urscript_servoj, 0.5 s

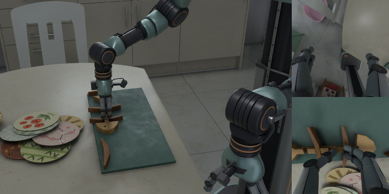R joints -3 27 78 27 -77 -62, 383 -431 47, -1 -2 -100, 55 84 -2, 17, tips 0 -18 145, 12 16 146, -12 16 146. L joints 24 0 77 0 -101 90, 544 238 182, 0 0 -100, 0 -100 0, 126, tips 0 75 145, 12 -74 147, -12 -74 147. Torso joints 867. Base. Camera 1083 527 773, -60 -63 -49, -72 69 0
servoj([-0.0529, 0.4749, 1.3667, 0.4709, -1.3390, -1.0809]) # right
rq_move(220) # right
set_thumb([0.000, -0.018, 0.145]) # right
set_index([0.012, 0.016, 0.146]) # right
set_middle([-0.012, 0.016, 0.146]) # right
servoj([0.4174, -0.0001, 1.3478, -0.0012, -1.7653, 1.5706]) # left
rq_move(0) # left
set_thumb([0.000, 0.075, 0.145]) # left
set_index([0.012, -0.074, 0.147]) # left
set_middle([-0.012, -0.074, 0.147]) # left
set_torso([0.867])
set_base([0.000, 0.000, 0.0000])

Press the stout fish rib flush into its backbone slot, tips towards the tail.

servoj([-0.0431, 0.4634, 1.4254, 0.4572, -1.4019, -0.9218]) # right
rq_move(201) # right
set_thumb([0.000, -0.021, 0.146]) # right
set_index([0.012, 0.021, 0.147]) # right
set_middle([-0.012, 0.021, 0.147]) # right
servoj([0.4171, 0.0011, 1.3489, 0.0004, -1.7660, 1.5704]) # left
set_base([0.000, 0.000, 0.0001])
